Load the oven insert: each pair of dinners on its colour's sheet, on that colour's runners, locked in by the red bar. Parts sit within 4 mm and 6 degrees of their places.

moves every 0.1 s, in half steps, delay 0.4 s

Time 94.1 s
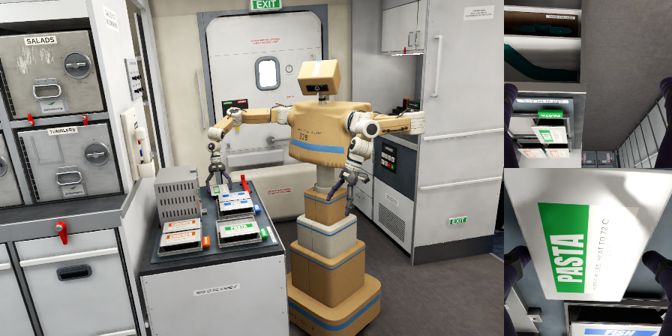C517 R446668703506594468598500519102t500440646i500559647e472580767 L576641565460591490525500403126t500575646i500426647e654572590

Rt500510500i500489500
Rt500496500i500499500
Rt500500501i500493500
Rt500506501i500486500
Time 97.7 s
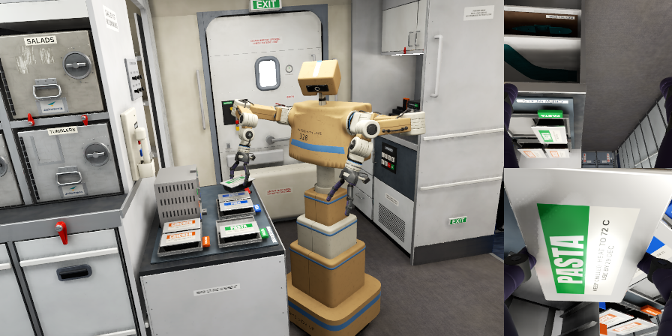C517 R476645665474594479565501424085t500447646i500548647e485564730 L576641564460591490525500403126t500575646i500426647e654572590

R509496495e518496484
R503496503500500500500e508502491
Re503504495
hold
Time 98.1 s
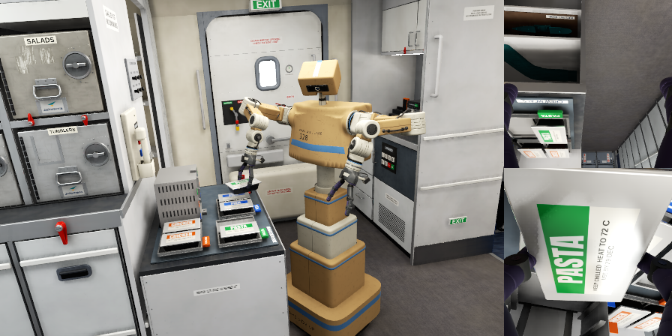C517 R483645657470594486544501410085t500447646i500549647e497561717 L576641564460591490525500403126t500575646i500426647e654572590

hold
hold
hold
R498496507
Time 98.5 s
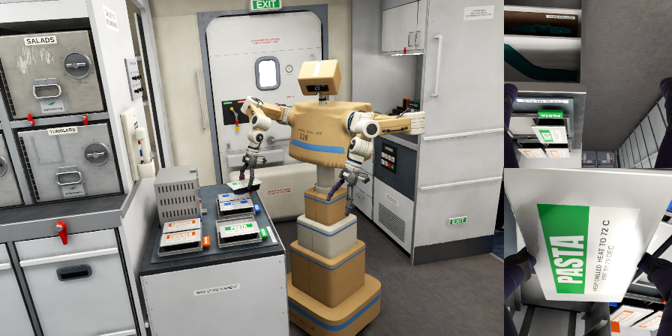C517 R484645656469594487542501409085t500447646i500549647e499561715 L576641565460591490525500403126t500575646i500426647e654572590

hold
hold
hold
B501502499
B505508496
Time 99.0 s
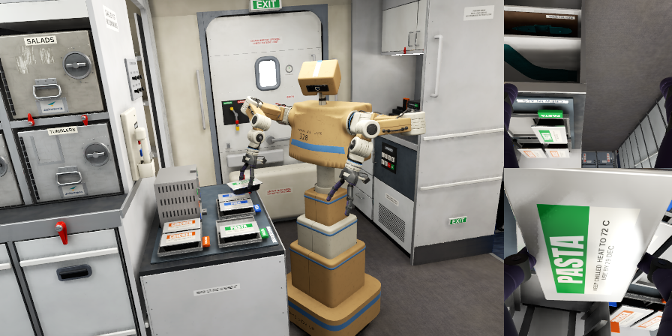C517 R484645656470594486542500409085t500447646i500549647e498561716 L576641564460591490525500403126t500575646i500426647e654572590

B511518491
B516527486
B521535482
B526543478
